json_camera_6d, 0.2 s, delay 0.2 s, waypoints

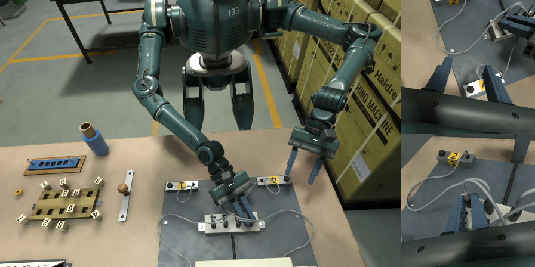R 130 234 633, 49 86 -13, -85 45 -28, 11. L 268 112 634, -25 94 25, -88 -33 35, 50. Base. Camera 1493, -9 -65 -76
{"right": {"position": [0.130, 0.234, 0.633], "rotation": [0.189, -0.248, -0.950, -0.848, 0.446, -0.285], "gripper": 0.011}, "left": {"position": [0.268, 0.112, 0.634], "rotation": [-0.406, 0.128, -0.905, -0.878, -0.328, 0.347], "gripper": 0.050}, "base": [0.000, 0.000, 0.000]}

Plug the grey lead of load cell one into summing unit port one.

{"right": {"position": [0.129, 0.243, 0.645], "rotation": [0.200, -0.221, -0.954, -0.852, 0.441, -0.281], "gripper": 0.000}, "left": {"position": [0.268, 0.114, 0.634], "rotation": [-0.406, 0.130, -0.905, -0.878, -0.329, 0.347], "gripper": 0.050}, "base": [0.000, 0.000, 0.000]}
